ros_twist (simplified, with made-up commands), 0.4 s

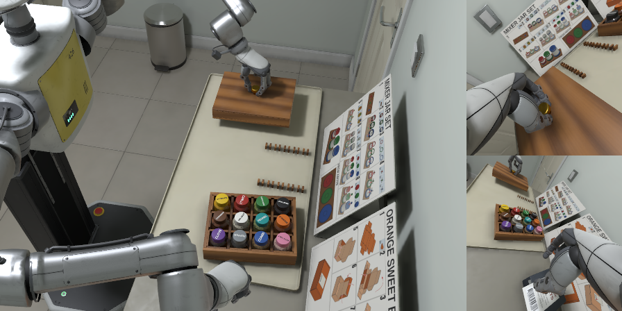R 614 -442 195, -1 0 -100, 57 82 -1, 32, tips 13 17 134, 16 84 135, 7 47 80, -11 44 72. L 580 313 105, 2 -1 -100, -98 20 -2, 12, tips 16 -35 134, 26 -64 135, 6 -61 135, -11 -44 64. Base. Camera 694 -827 1099, -11 64 -76, 99 16 0

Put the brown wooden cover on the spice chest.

right_twist: {linear: {x: 0.001, y: -0.002, z: -0.002}, angular: {x: 0.00, y: 0.00, z: 0.00}}
right_gripper: {position: 0.031}
right_thumb: {thumb_x: 0.000, thumb_y: 0.000, thumb_z: 0.000}
right_index: {index_x: 0.000, index_y: 0.000, index_z: 0.000}
right_middle: {middle_x: 0.000, middle_y: 0.000, middle_z: 0.000}
right_ring: {ring_x: 0.000, ring_y: 0.000, ring_z: 0.000}
left_twist: {linear: {x: 0.030, y: -0.280, z: 0.072}, angular: {x: 0.00, y: 0.00, z: 0.08}}
left_gripper: {position: 0.000}
left_thumb: {thumb_x: 0.000, thumb_y: -0.003, thumb_z: -0.001}
left_index: {index_x: 0.000, index_y: 0.000, index_z: 0.000}
left_middle: {middle_x: 0.000, middle_y: 0.000, middle_z: 0.000}
left_ring: {ring_x: 0.000, ring_y: -0.002, ring_z: -0.005}
cmd_vel: {linear: {x: 0.000, y: 0.000}, angular: {z: 0.000}}
